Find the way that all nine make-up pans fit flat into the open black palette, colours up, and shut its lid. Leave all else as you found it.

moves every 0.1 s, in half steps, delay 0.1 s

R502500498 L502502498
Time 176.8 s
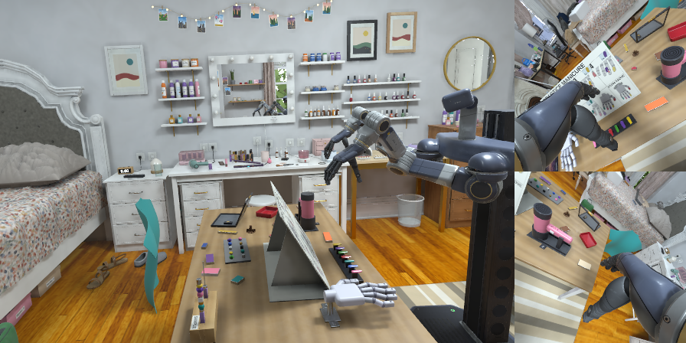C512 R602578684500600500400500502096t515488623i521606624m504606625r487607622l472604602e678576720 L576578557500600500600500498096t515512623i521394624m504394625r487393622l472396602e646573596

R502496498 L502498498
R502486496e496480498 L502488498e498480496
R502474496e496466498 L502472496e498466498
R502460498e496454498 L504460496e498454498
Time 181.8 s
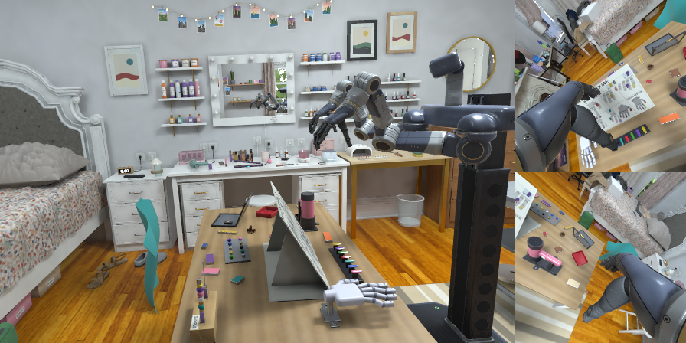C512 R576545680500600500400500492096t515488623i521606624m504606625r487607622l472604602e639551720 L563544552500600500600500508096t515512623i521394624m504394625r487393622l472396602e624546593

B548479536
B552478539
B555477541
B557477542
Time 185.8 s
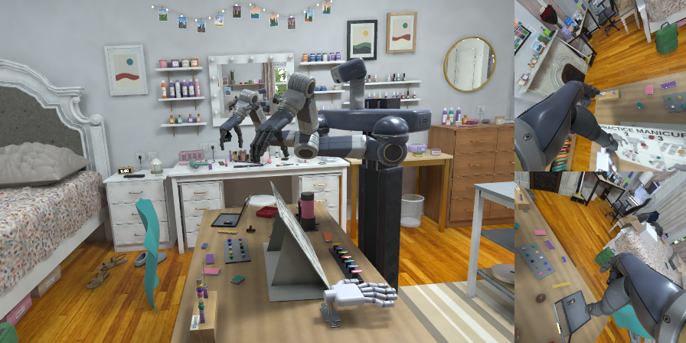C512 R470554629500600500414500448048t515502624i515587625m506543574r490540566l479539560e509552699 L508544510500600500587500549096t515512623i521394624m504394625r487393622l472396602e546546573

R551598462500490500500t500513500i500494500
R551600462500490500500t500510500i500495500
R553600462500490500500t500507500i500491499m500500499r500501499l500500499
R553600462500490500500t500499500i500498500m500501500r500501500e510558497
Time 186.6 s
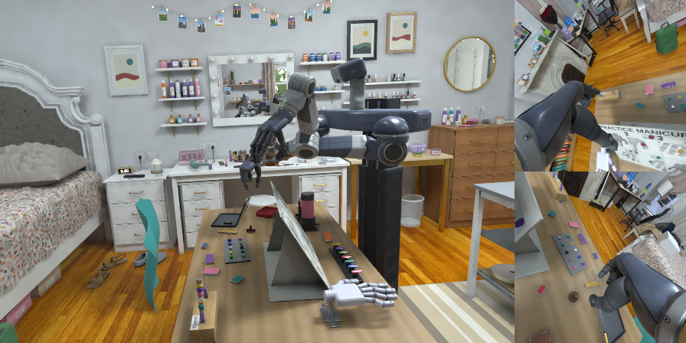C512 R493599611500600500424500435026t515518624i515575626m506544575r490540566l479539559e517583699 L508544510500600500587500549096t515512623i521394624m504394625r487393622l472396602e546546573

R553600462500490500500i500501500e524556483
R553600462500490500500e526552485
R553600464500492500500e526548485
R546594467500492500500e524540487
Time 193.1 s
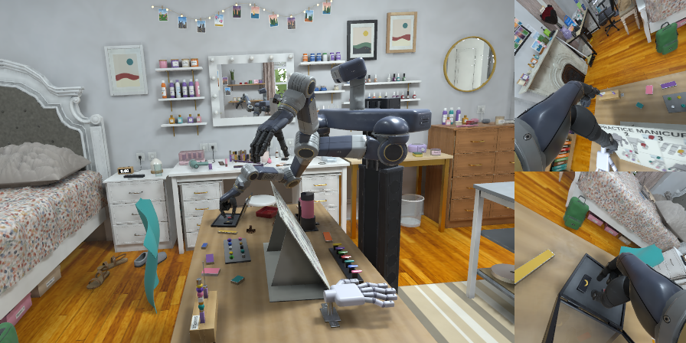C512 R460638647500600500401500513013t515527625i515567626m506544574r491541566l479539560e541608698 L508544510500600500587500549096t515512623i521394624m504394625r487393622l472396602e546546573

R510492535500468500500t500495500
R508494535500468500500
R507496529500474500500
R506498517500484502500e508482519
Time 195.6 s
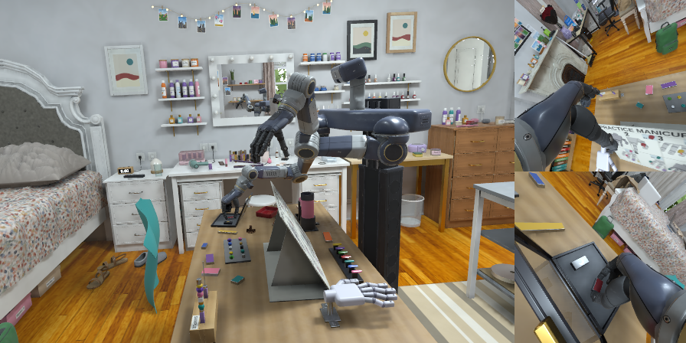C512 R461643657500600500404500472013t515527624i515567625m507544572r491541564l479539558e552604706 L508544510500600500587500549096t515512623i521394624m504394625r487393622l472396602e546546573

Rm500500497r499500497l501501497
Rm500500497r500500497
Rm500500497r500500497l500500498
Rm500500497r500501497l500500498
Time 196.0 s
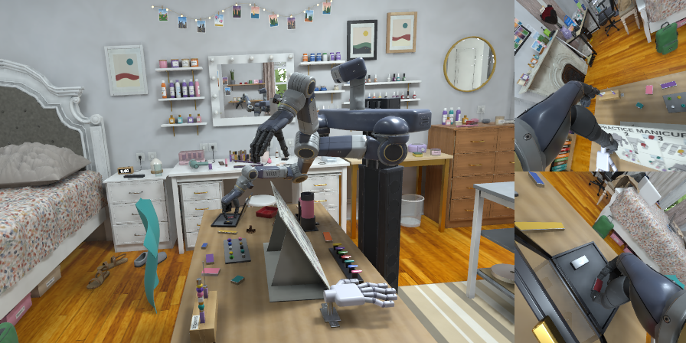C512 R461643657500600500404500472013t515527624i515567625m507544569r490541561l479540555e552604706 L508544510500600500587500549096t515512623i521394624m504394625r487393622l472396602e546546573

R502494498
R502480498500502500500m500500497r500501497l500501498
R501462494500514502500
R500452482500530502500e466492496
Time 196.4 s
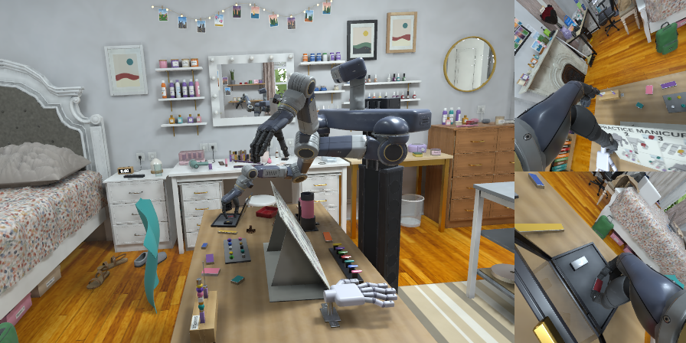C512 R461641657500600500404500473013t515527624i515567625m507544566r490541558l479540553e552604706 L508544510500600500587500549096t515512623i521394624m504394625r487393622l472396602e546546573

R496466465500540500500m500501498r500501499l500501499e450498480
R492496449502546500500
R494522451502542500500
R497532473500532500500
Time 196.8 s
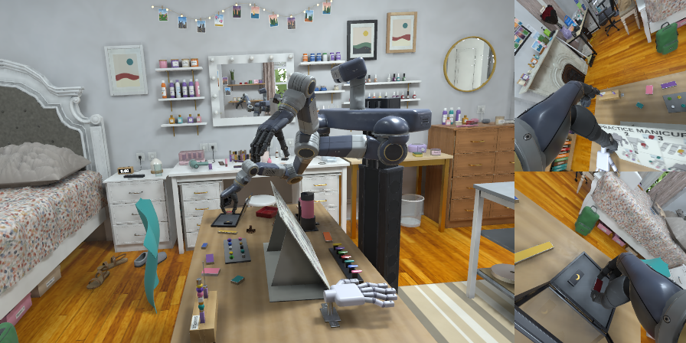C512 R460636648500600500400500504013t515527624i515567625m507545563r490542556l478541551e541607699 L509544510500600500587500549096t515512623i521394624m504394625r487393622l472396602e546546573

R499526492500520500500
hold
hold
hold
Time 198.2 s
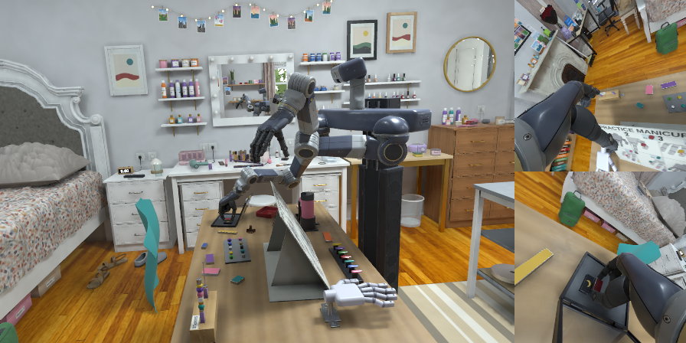C512 R459642646500600502402500519013t515527624i515567625m507545563r490542556l478541551e540609695 L508544510500600500587500549096t515512623i521394624m504394625r487393622l472396602e546546573

hold
hold
hold
Rt501504499i500495499
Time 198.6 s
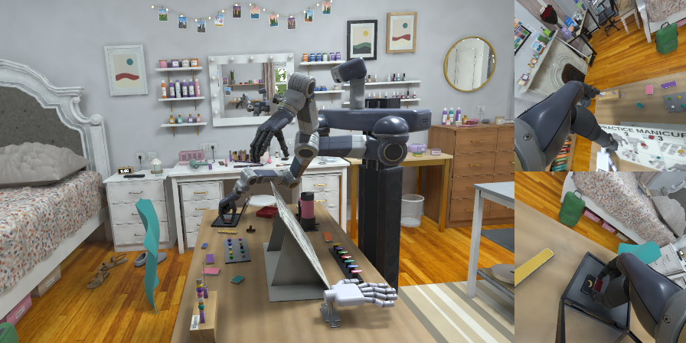C512 R459642646500600502402500519013t515527624i515567625m507545563r490542556l478541551e540609695 L508544510500600500587500549096t515512623i521394624m504394625r487393622l472396602e546546573

Rt499500500i500499500
Rt500499500i500502500
Rt500498500i501503500
Rt500498500
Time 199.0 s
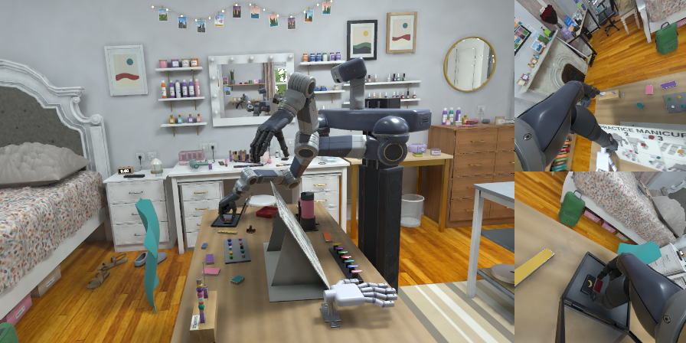C512 R459642646500600502402500519016t515526624i515569626m507545563r490542556l478541551e540609695 L508544510500600500587500549096t515512623i521394624m504394625r487393622l472396602e546546573

Rt500498500
Rt500498500i499501500m500499505r500498503l500499503
Rm500498507r500498506
Rm500498507r500500505l501497504
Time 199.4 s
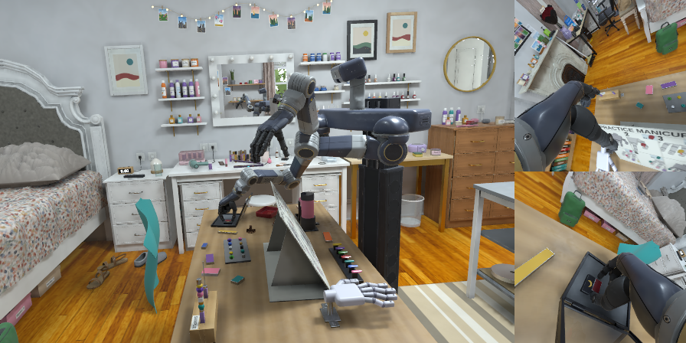C512 R459642646500600502402500519019t515524624i515571626m507544566r490541558l478541553e540609695 L508544510500600500587500549096t515512623i521394624m504394625r487393622l472396602e546546573

Rm500500506r500500503l501499504
Rr500500502l501499504
Rm500500502r500500502
Rm499501502r500500502l500500502
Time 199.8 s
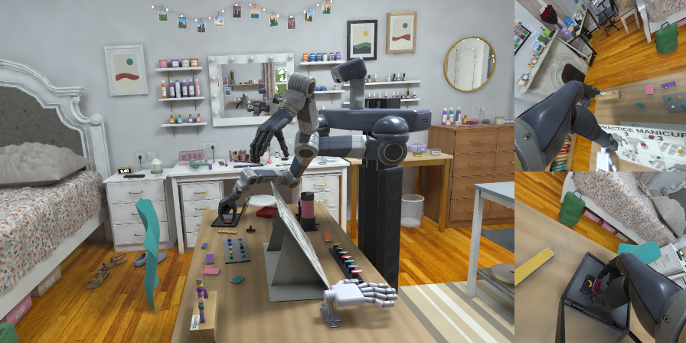C512 R459642646500600502402500519019t515523624i515571626m506543573r490541564l479539559e540609695 L508544510500600500587500549096t515512623i521394624m504394625r487393622l472396602e546546573

Rr500500502
hold
R502492498t500492500i500508500r500500502
R502474498t500483500i500516500e479486506
R504464480500502500500t500476500i500522500e466482500
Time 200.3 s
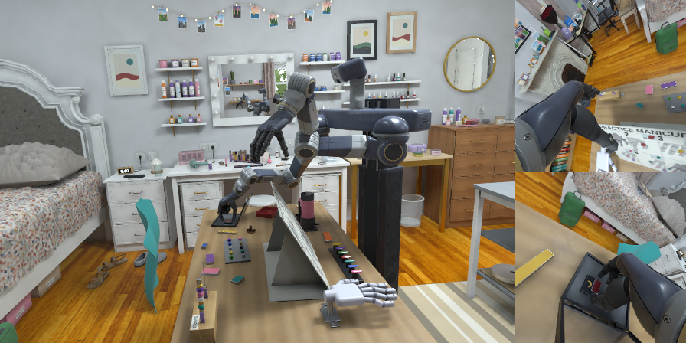C512 R459641646500600502402500519026t515519624i515576626m506544574r490541566l479539559e540609695 L508544510500600500587500549096t515512623i521394624m504394625r487393622l472396602e546546573

R506464450500506500500t500476500i500524499e448484480
R507472422498508500500t500482499e434486458
R509486402498510500500e430490442
R510498398500510500500e435490432
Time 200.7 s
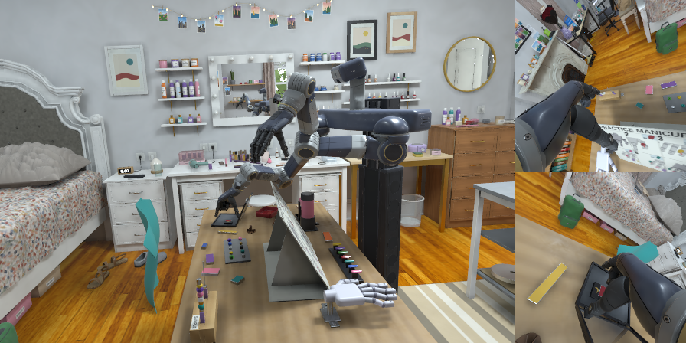C512 R459633631500600501403500524065t512493624i515602625m506544574r490541566l479539559e527606688 L508544510500600500587500549096t515512623i521394624m504394625r487393622l472396602e546546573

R509506406500508502500t504496499e447492433
R508512428498506502500t504497499e464496447
R507520455498506500500t505497499i500502499e480500463
R505520476500504500500
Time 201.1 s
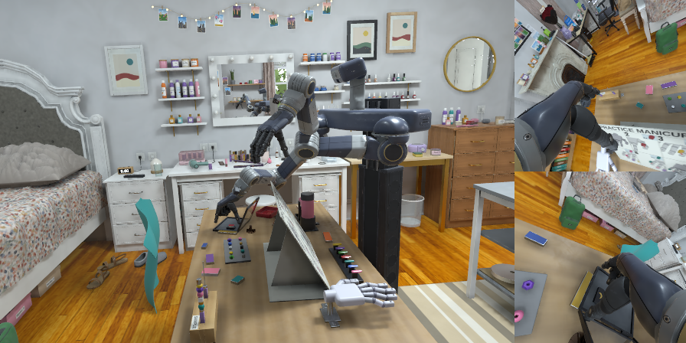C512 R460635616500600500404500529068t512490623i515602625m506544574r490541566l479539559e520605678 L508544510500600500587500549096t515512623i521394624m504394625r487393622l472396602e546546573

Rt505497500
Rt505498500
Rt505498500
hold
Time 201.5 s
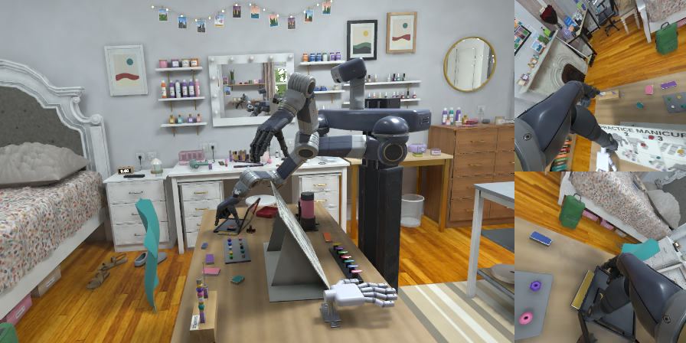C512 R460637614500600500405500530067t514489623i515600626m506544574r490541566l479539559e519606675 L508544510500600500587500549096t515512623i521394624m504394625r487393622l472396602e546546574

Rt506498500
Rt506498499
hold
R502502498
hold
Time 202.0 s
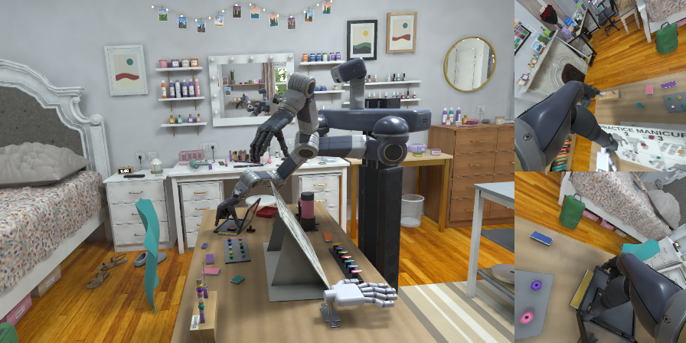C512 R461637614500600500405500530068t517488623i515600626m506544574r490541566l479539559e519606675 L508544510500600500587500549096t515512623i521394624m504394625r487393622l472396602e546546573

R502504496t504500500
R503510488t502500501
R504516480500502500500
R507522477
R506526481500502502500
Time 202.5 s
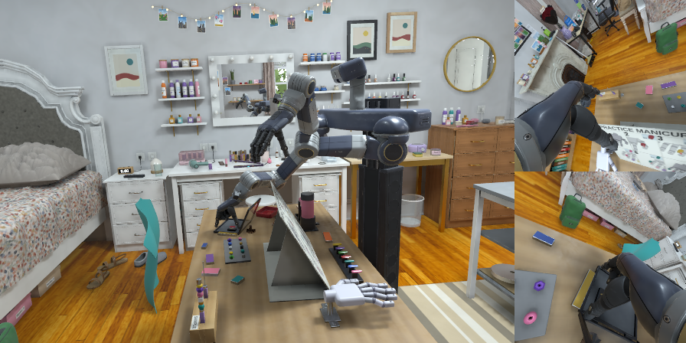C512 R461639612500600500405500530066t515490624i515600626m506544574r490541566l479539559e519606673 L508544510500600500587500549096t515512623i521394624m504394625r487393622l472396602e546546573

R505528489
R503524494
R502520496
R504518498i500505498
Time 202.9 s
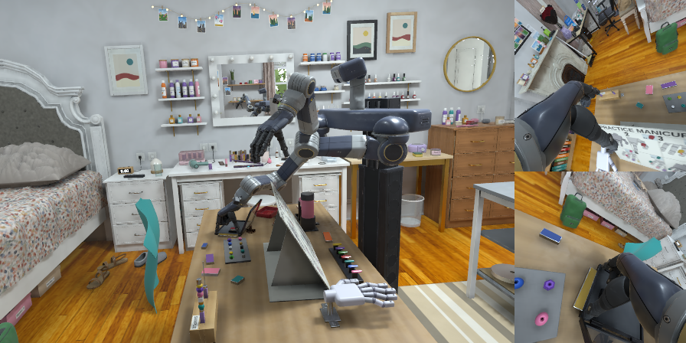C512 R461643610499600500405499531066t515490624i515600626m506544574r490541566l479539559e519608672 L509544510500600500587500549096t515512623i521394624m504394625r487393622l472396602e546546573

R504518498t504498499i501506498
Ri501507498
Ri501507498
Rt505498500i501507498
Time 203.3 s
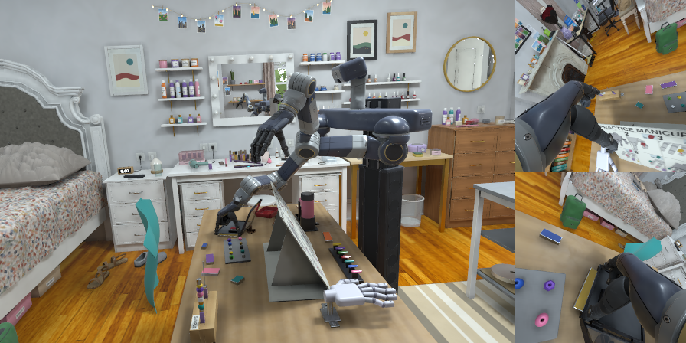C512 R461643610499600500405499531068t514490623i515601625m506544574r490541566l479539559e520608672 L509544510500600500587500549096t515512623i521394624m504394625r487393622l472396602e546546573

Ri501505498
hold
R506506499t502512501i500493501
R504488500t501514501i500488501e488490503
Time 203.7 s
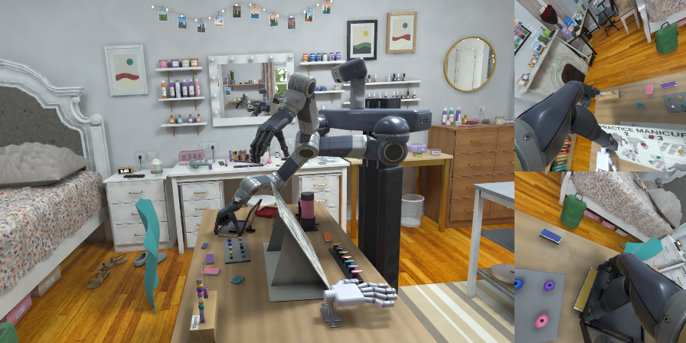C512 R460643610500600500405500531070t515489623i515604624m506544574r490541566l479539559e520608672 L509544510500600500587500549096t515512623i521394624m504394625r487393622l472396602e546546573

R501472510500500502500t500514501i500488501e489486511
R503464527t499511500i500492499
R513472546t500505500i500491500
R523486565t500505500i500496500
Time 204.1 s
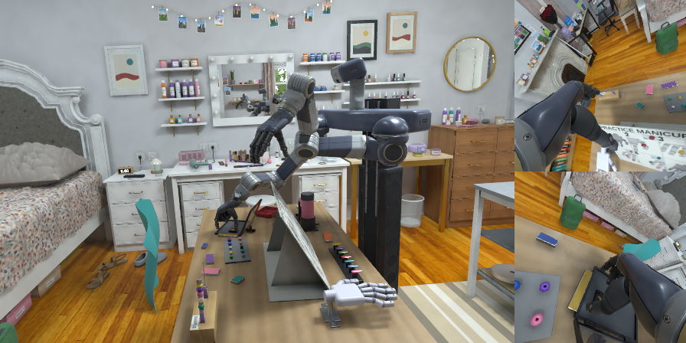C512 R461638612499600499405499531047t515505625i515591626m506544574r490541566l479539559e519606674 L508544510500600500587500549096t515512623i521394624m504394625r487393622l472396602e546546573

R529498580t500504500i500496500e548510558
R528502584502498500500i500497500
R528502584m500500499r500500499
R529504580500498498500i500498500m501500500r500499500
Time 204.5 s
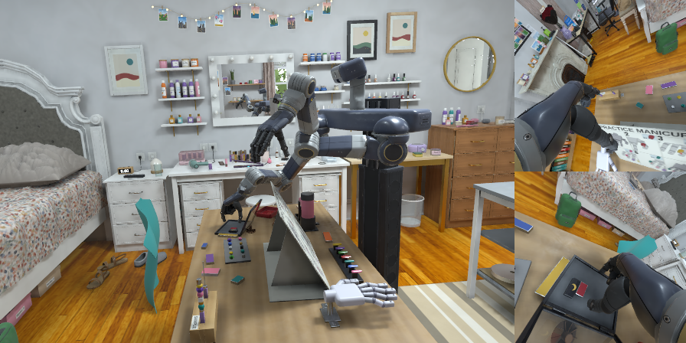C512 R467636630499600500405499530038t515511625i515584626m506544574r490541566l479539559e534610689 L509544510500600500587500549096t515512623i521394624m504394625r487393622l472396602e546546573

R524512567t500502500i500497500r500500499
R519526546t500500499i500499500r499500500e543502527
R511534525t500503500i500496500
R505530509t500499500i500501500
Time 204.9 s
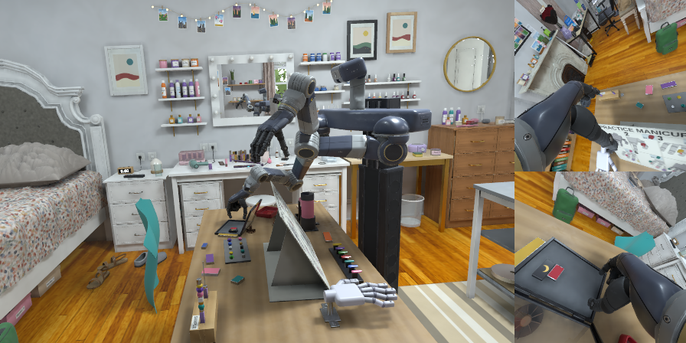C512 R471640643499600499404500529035t515512624i515581626m507544574r490540566l479539559e546612695 L509544510500600500587500549096t515512623i521394624m504394625r487393622l472396602e546546573

R502522500
hold
hold
hold
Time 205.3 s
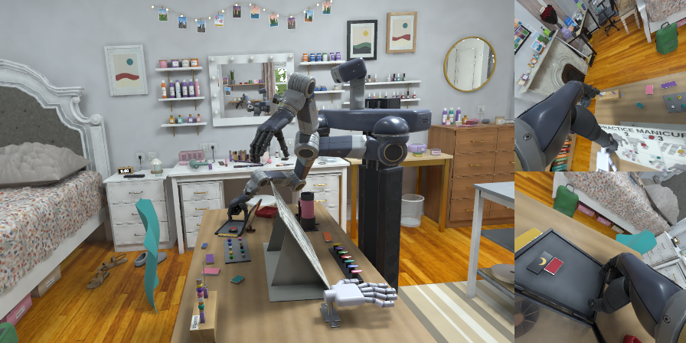C512 R471643644500600500404500529036t515512624i515582626m507544574r490540566l479539559e547613695 L508544510500600500587500549096t515512623i521394624m504394625r487393622l472396602e546546573

R499500508500498500500
R494500515
R491502523500498500500
R491502527500496500500
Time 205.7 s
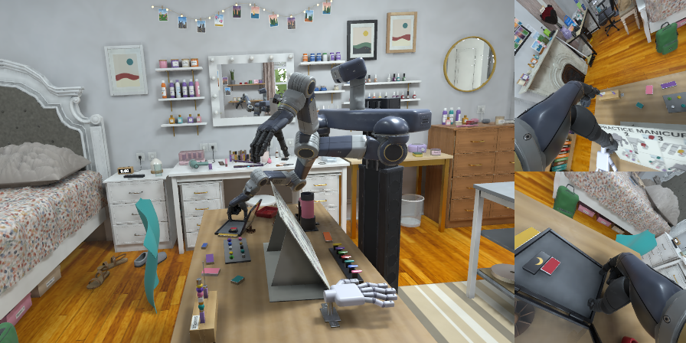C512 R470643645500600500404500528036t515511624i515582626m507544574r490540566l479539559e548612695 L508544510500600500587500549096t515512623i521394624m504394625r487393622l472396602e546546573

R488502535502496500500
R483502540502496500500
R481502546500496500500t498501500e503480525
R478502550500494500500
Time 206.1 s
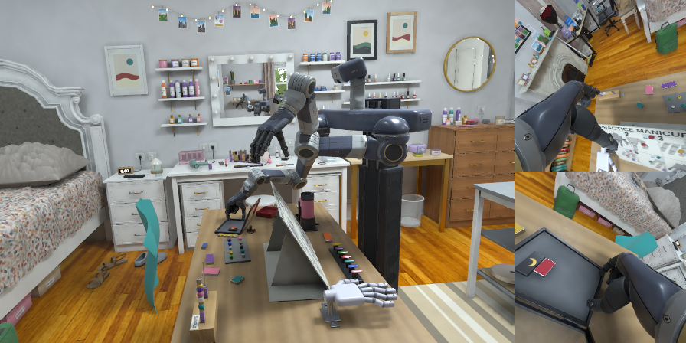C512 R467643653500600500403500525037t516511624i516581626m507544574r490540566l479539559e550609700 L509544510500600500587500549096t515512623i521394624m504394625r487393622l472396602e546546573

R478502552500494500500i499502499
R480502550500494502500t498502500
R481502546500496502500i499503500
R483500540500496500500i499503500
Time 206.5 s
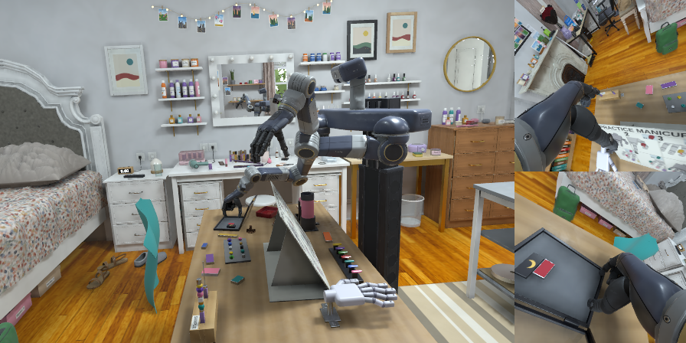C512 R462643663500600500402500521037t515511625i515581625m507544574r490540566l479539559e552607703 L508544510500600500587500549096t515512623i521394624m504394625r487393622l472396602e546546573

R486500535500496500500e496480518
R489502529
R491502521502498500500
R494502517502498500500
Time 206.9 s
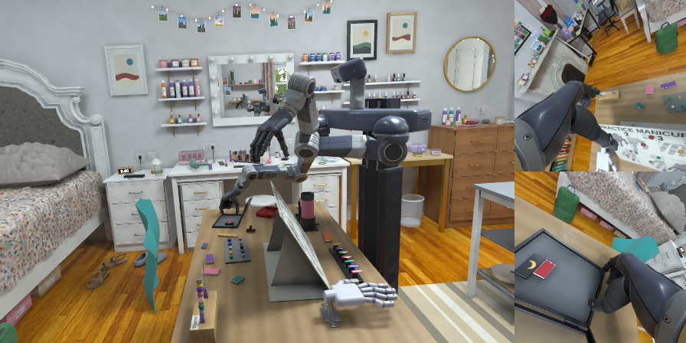C512 R459643670500600500402500518036t514512625i515583625m507544574r490540566l479539559e552604706 L508544510500600500587500549096t515512623i521394624m504394625r487393622l472396602e546546573

Rt500500499
hold
hold
R508482497t500491500i500511500
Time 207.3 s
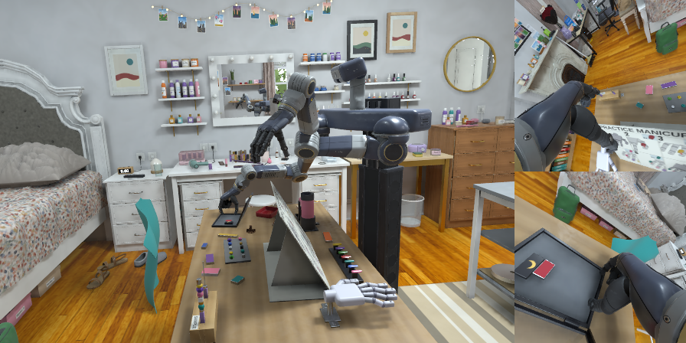C512 R458643672500600500401500517036t515512624i515582625m507544574r490540566l479539559e552603707 L508544510500600500587500549096t515512623i521394624m504394625r487393622l472396602e546546573

R508462487t500480500i500522499
R484454462500502500500t501479500i501523497
R457460435500504500500i501511498e411474486
R444476411500504500500i500501500e393472469
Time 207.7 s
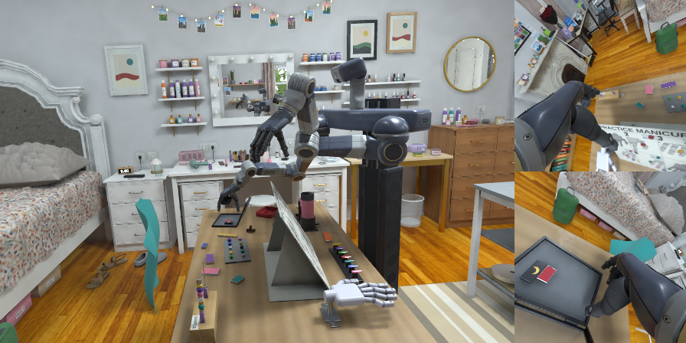C512 R455635667500600500402500518068t515491624i515606623m507544574r490540566l479539559e543600706 L509544510500600500587500549096t515512623i521394624m504394625r487393622l472396602e546546573

R446488397500506500500e395478452
R457496388i500498501e404484439
R473498384500504502500e417486434
R500500383500506502500e433492432
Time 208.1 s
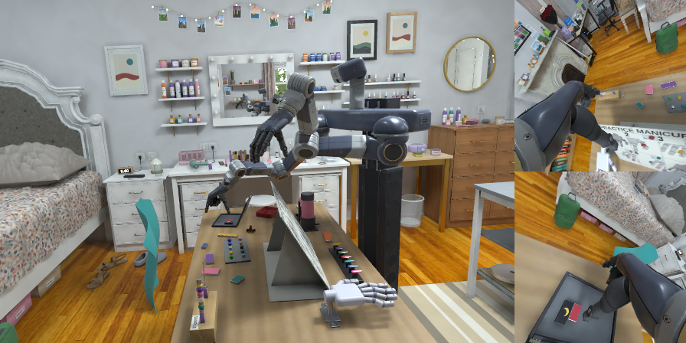C512 R445633648501600500402501521070t515489623i515605624m507544574r490540566l479539559e526597697 L508544510500600500587500549096t515512623i521394624m504394625r487393622l472396602e546546573

R525500386500506502500e447496433
R549502391500504502500e461502437
R564502399500504500500e471506438
R567504411500504500500e477506439
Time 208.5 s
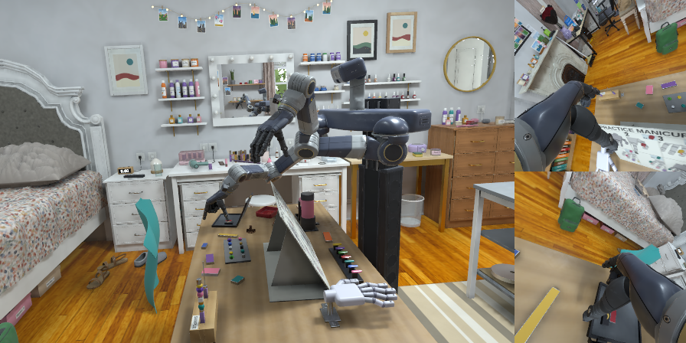C512 R448633623500600500403500525070t515489623i515604624m507544574r490540566l479539559e515597683 L508544510500600500587500549096t515512623i521394624m504394625r487393622l472396602e546546573

R559508424500504500500e482504446
R543518445
R526522467500502500500
R514516487
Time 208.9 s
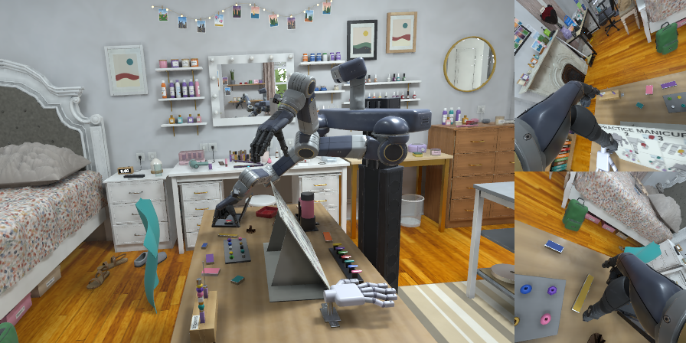C512 R460635606500600500404500528070t515489623i515604624m507544574r490540566l479539559e512600672 L509544510500600500587500549096t515512623i521394624m504394625r487393622l472396602e546546573

R506506497
hold
hold
hold
R500512500
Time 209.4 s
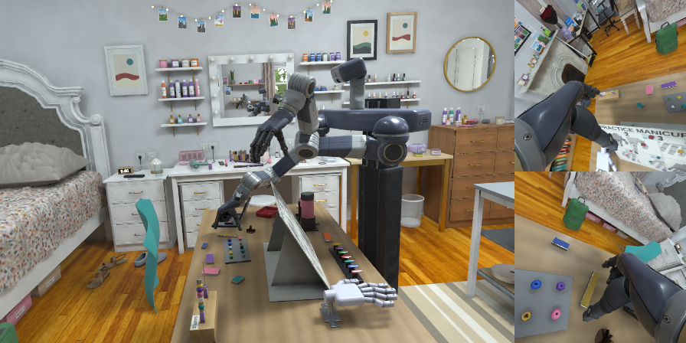C512 R462637604500600500404500529070t515489623i515604624m507544574r490540566l479539559e512601671 L508544510500600500587500549096t515512623i521394624m504394625r487393622l472396602e546546573

R500524498
R502530498
R502528500
R502524500
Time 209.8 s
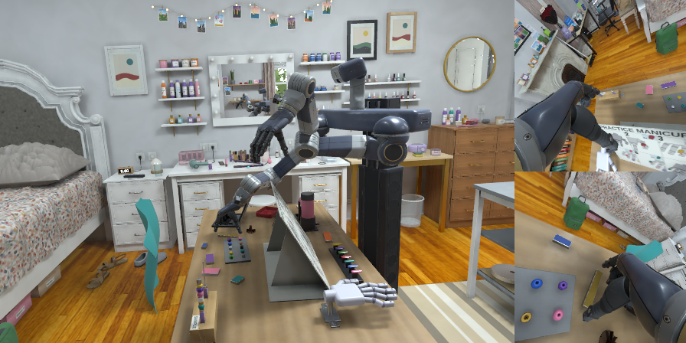C512 R462641604500600500404500529070t515489623i515604624m507544574r490540566l479539559e513602670 L508544510500600500587500549096t515512623i521394624m504394625r487393622l472396602e546546573

R502518500
R502510500
hold
hold
